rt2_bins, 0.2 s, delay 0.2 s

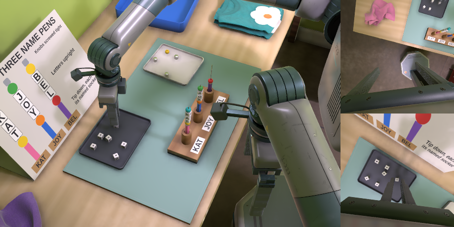R 711 -73 57, 0 0 -100, 1 -100 0, 22. L 363 300 332, 0 0 -100, 0 -100 0, 128. Base. Camera 513 771 1098, 2 -64 -77, -100 -3 0

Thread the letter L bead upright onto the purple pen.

0 128 128 122 128 128 127 210 128 128 128 128 128 128 0 128 128 128
